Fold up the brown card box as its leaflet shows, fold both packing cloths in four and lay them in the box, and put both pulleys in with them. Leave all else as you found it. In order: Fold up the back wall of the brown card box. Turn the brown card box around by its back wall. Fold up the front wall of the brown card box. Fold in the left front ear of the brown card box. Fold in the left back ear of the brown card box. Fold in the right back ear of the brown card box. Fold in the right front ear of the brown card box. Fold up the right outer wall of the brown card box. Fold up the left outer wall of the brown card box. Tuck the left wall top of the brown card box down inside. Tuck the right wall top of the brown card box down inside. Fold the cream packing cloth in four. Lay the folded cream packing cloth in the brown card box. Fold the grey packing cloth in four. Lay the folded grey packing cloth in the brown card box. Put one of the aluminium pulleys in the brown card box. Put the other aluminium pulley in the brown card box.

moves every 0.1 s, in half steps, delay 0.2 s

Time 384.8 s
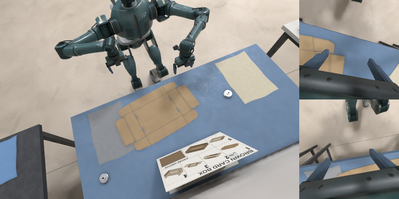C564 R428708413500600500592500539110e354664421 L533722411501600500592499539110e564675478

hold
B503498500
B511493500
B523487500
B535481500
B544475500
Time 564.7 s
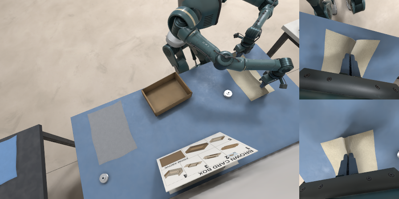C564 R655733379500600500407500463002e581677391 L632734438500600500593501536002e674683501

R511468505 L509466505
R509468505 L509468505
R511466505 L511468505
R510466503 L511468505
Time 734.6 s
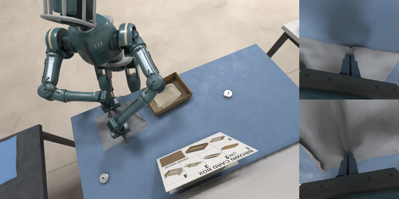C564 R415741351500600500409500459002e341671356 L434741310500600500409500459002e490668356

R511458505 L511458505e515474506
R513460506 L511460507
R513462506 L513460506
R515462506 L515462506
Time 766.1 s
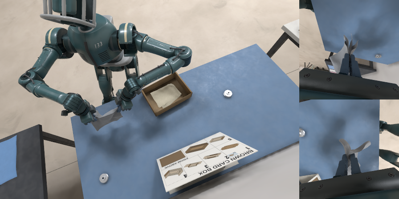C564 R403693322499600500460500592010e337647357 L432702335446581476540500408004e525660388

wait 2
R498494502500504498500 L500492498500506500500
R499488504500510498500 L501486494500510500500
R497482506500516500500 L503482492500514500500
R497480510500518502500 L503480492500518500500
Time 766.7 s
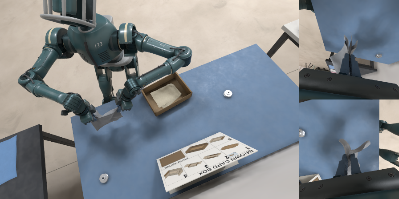C564 R403692322500600500463500593010e336646357 L432700334445581478537499407004e524659388

R497478510500518500500 L503478492500520500500
R497478510500518500500 L503478492500518500500
R497480508500516500500 L503482492500516500500
R499484506500512500500 L501484494500514500500
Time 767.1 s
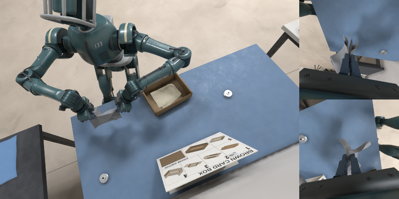C564 R402688324500600500476500597010e336644358 L433696332443581485525500403004e523659386

R499492504500508500500 L499492496
hold
hold
hold
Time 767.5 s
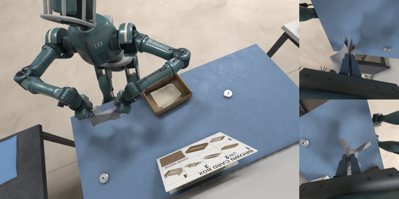C564 R402686325500600500482500598010e335642358 L433694331442581489519500402004e522658385

hold
hold
hold
L502502500
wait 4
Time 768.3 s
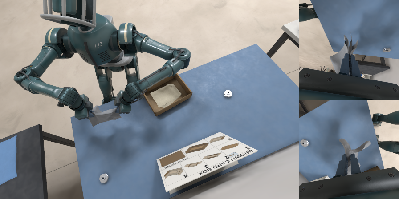C564 R402686325500600500482500598010e335642358 L433694331442581489519500402004e523659385

B499501501
B497505504
B494511508
B491516513
B487521517
B484525520
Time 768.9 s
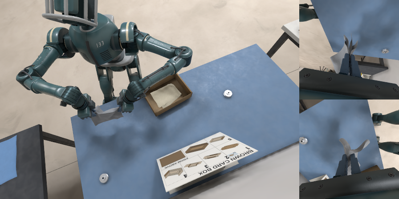C564 R408686327500600500480500598010e341642359 L440695334443581488521500402004e528659389

B482529523
B480533526
B479535528
B478536529
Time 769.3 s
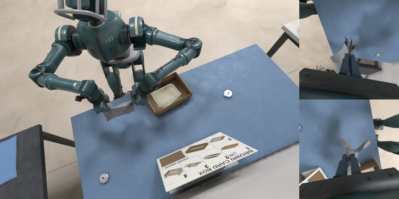C564 R428686335500600500473500596010e359642362 L459694344444581484527500404004e543659405

B477537530
B477537530
B478536529
B479534527
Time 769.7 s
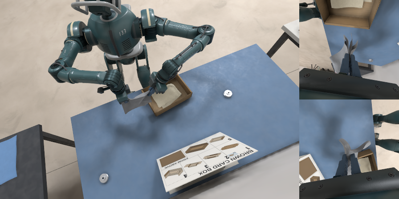C564 R453686347499600500465500594010e382642367 L483694358445581479535500406004e562659426

B481530525
B483527522
B486524519
R500500498 B488520516
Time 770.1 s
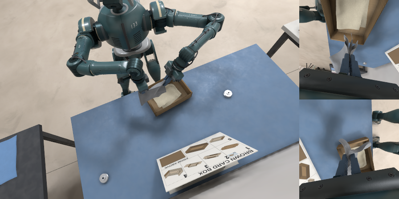C564 R475686360499600500457500590010e401642374 L505694374447581475543500410004e576659446

B492514512
B495508507
hold
hold
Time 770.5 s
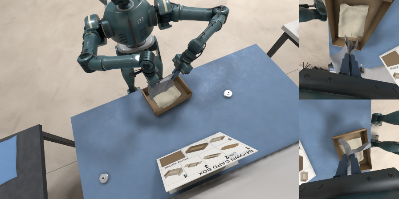C564 R484686365499600500455500589010e411642377 L512694380448581473545500411004e582659456

hold
hold
hold
hold
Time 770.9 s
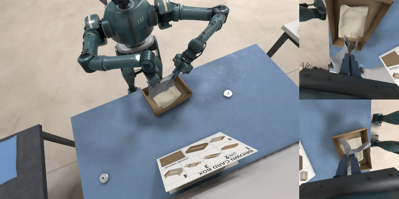C564 R483686365500600500455500589010e410642377 L512694379448581473545500411004e582659456

hold
hold
hold
R500502502 L500502502
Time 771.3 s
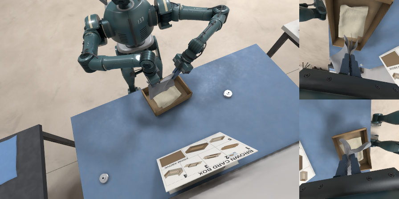C564 R483686365500600500455500589010e410642377 L512694379448581473545500411004e582659456

R497510508502500502500 L495510509502500502500
R494522515505500503500 L492520517505498503500
R492528517506498503500 L491526521506498503500
R493528519506498503500 L491526521506500503500
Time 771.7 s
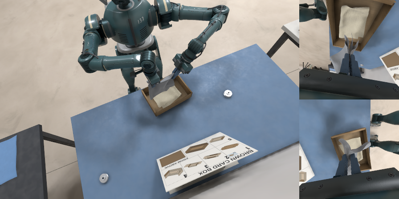C564 R483688366498600501455498589010e410644377 L511697381447581474546501411004e583659457

R493526519506500503500 L489526524508500503500
R493526519506500503500 L489526524
R493526519506500503500 L491528523506498501500
R491528519506498503500 L491528521508500503500
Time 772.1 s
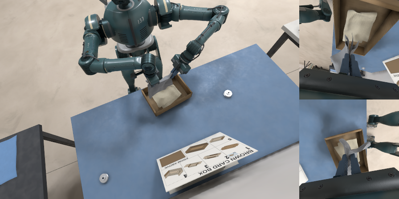C564 R481694370496600506454493589010e409647376 L509702386446581478546506411004e583661459

R493528519506498501500 L491526521508500503500
R493528519506500501500 L489526522506500503500
R493526519506500503500 L489526524506498503500
R493526519506498503500 L491526521506498503500
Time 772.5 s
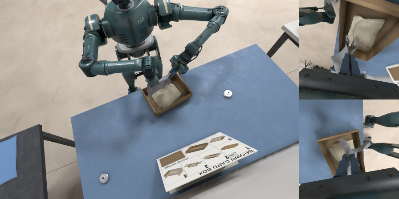C564 R480700374495599510454488588010e408650375 L507708391444581482546512412004e584663460

R493526519506498503500 L491526521506500503500
R492526517506500503500 L491526521508500503500
R493524511506500503500 L494524515508500503500
R497524506506500503500 L497522506508500503500
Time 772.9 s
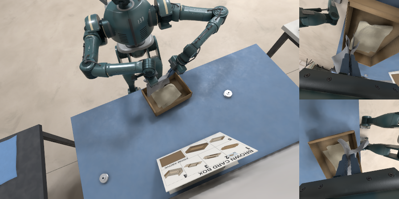C564 R478705378492599515453483587010e407653375 L505713395443581485546517413004e584665461

R498524502506500503500 L498522502508500503500
R500524502505500503500 L498522502510500503500
R500522502505500503500 L498520502510500503500
R500520502504500501500 L498518502508500503500
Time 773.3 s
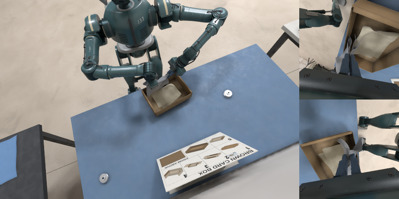C564 R477710379490598519454478586010e408656375 L504718396441580491546524414004e583666460

R498514500 L500512502
hold
L500500500
hold
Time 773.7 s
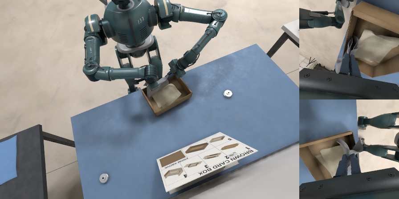C564 R477713379489597521454476586010e408658375 L504720397440580494545527415004e583667459

hold
hold
hold
L500498500
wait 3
R505508493502500502500 L503508494504500501500e499496492
R508518487505500503500 L507516489506500501500
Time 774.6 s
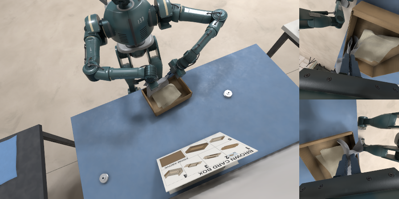C564 R477713379489597521454476586010e408658375 L504720397440580493545527415004e583667459

R510524483505500503500 L508522485506500501500
R510524483504500501500 L508522485506500501500
R510522483504500501500 L508520485506500503500
R510522483 L508520485506500501500
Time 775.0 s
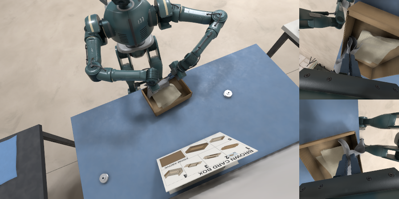C564 R479717376487596524455473585010e412661375 L505724395439579497545531416004e582668456

R511524478 L510522483
R513526474500500500500 L511522478504502497500
R515528474 L513522476
R515530474 L511522476502500498500
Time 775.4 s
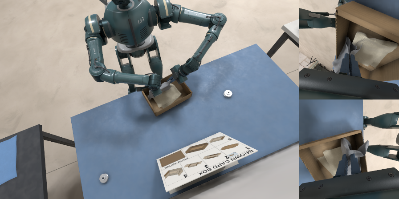C564 R481722372487596526455471584010e416664376 L507728391439579500545534417004e581670452

R513530474 L511522478502500498500
R513528474 L511522478501502496500
R513524474498500498500 L513518478499500496500
R513522476496500499500 L511514478497500494500
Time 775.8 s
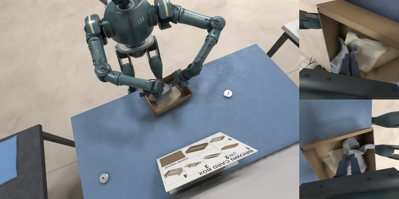C564 R484728367487596526455471584010e422667378 L510733386440580501544534417004e579672448

R513522476494500497500 L513512478495500495500
R513522476494500497500 L511514476495502495500
R513522476494500497500 L511514476495500495500
R513522476494500497500 L511514478495500493500
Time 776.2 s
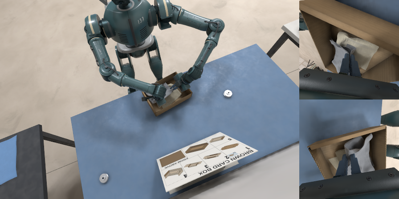C564 R487733361488597523454474585010e426669380 L513736381444583500545530416004e578673445

R511520480492500497500 L511512480493500493500e494496487
R508516483491500495500 L509510481491502491500e497492490
R508514485491500495500 L510508483490502489500
R506514485491500495500 L508508485490500489500
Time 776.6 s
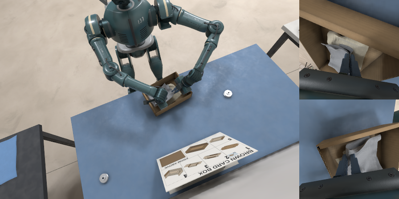C564 R489737357490598518454479586010e429671381 L515739377447585497546525415004e577673443

L505506491493500493500
R502504498
R502500500
hold
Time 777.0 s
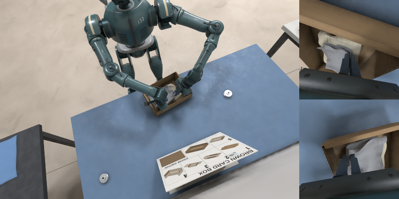C564 R490739355493599514453485587010e429672381 L516740374453588492546517413004e576672442

hold
hold
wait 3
R500500502500500500512 L500500498500500500518
R500500502498500498500
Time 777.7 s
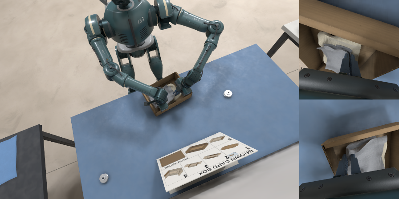C564 R490739355493599514453485587010e429672381 L516740375453588492546517413004e576672442

R500498502 L500500500498500498500
R498498502498500498500
R500498502498500498500 L502498500
R500498500496500499500 L502498498498500498500
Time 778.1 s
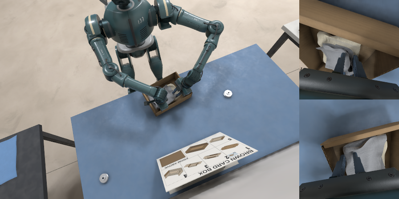C564 R490739355494599512453486587022e427671381 L516740374453588491546516413022e576672443

R500494498496500499500 L503496494495500495500
R500490498494500497500 L507496491491500491500
R502488498494500497500 L507494489489500491500
R502488498494500497500 L509494491490500489500
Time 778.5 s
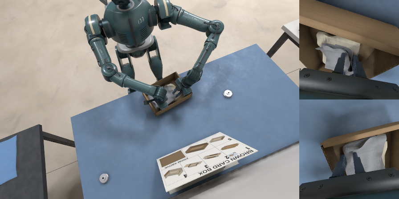C564 R490738355495599510453489588022e425670380 L517740373455589489547513413022e577671443

R502486498495500497500 L511488492493500491500
R500482498495500497500 L511482494495500491500
R502480498496500499500 L512480496497500492500
R502476498496500499500 L510478497497500492500
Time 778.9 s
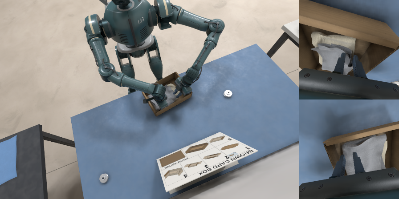C564 R491735355497600505453494588022e423668378 L519738372462591483547504412022e577669443

R498470498496500499500 L510468499499500492500
R494462499495500497500 L512460502501500494500
R494458499 L513454504503500494500
R494462501498500498500 L513458506503500494500
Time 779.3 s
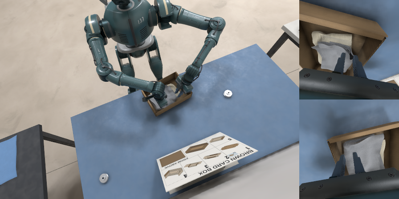C564 R490730354499600502453498588022e420664377 L521732371467593482547500412022e578666444

R496476501 L508474503
hold
R500500500500500500500
L500500500
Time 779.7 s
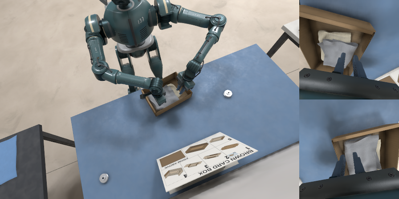C564 R489723354500600500453500588022e418661377 L523725372470594483547500412022e578664445

R498500500500500500540 L502498500500500500540
R489496495500496500540 L510494501502500498540e503490504
R479488491500492500540 L522490501504500497540e503486504
R464480485500488500540 L538484501503502495540
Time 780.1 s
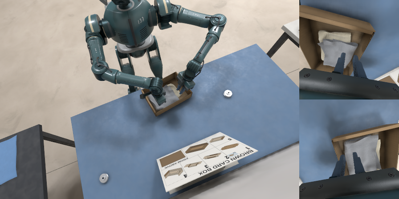C564 R489723354500600500452500588030e417661376 L523725372470594484547500412031e578663445

R453476482500482500537 L550480499503502494536
R445474479500480500500 L561478500505500491500
R438474476500478500500 L566480499505500489500
R434478475500476500500 L573484500505500489500
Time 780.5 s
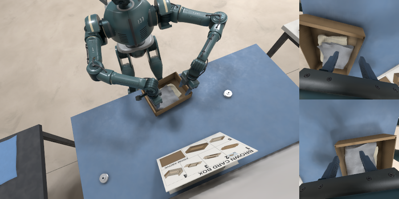C564 R481719351500600500443500582066e408658375 L532721372474595486547500412067e579661447

R434482473500474502500 L573490500507500489500
R436488474498472502500 L573496500507500489500
R438492476494470503500 L572498498505500491500e503494508
R436494476492470503500 L574502498503500492500
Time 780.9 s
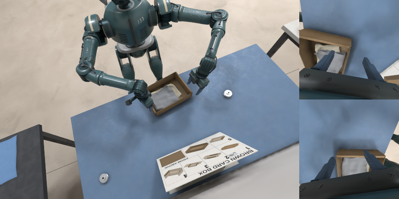C564 R467714346500600500430500571080e396656374 L547718372481598490547500412080e580660449

R438496476494470503500 L570504498503500492500
R436498474494470503500 L573508500503500492500
R436496474494470503500 L572506498503500492500
R434496477494468503500 L572508498503500492500
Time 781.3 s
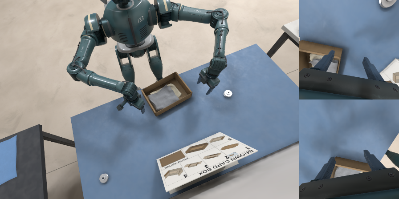C564 R454713341499600495416502554080e385655375 L562718372487599493547500412080e580660450

R436496476494468503500 L570510498505500493500
R436496476494470503500 L570514498505500493500
R436498476492470503500 L570516498503500492500
R434498477492468503500e469500508 L570518498503500492500e494498487
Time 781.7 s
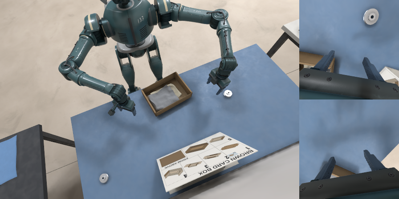C564 R441712335499600490406502533080e374654377 L578720372491600496547501412080e580661448

R434498477495470505500e450502521 L568520499503500494500e493500481
R437498480494472503500 L564520497503500494500e491506479
R443498482494474503500 L556522498503500494500e491504481
R455502484496478503500 L544522498501500494500
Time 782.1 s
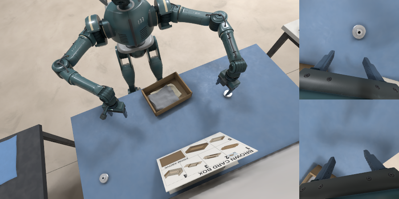C564 R426712330500599485400501509080e364655381 L594725372497600499546501411080e578661445

R470500488498486500500 L532516500
R483500494498494500500 L516508500500500498500
hold
hold
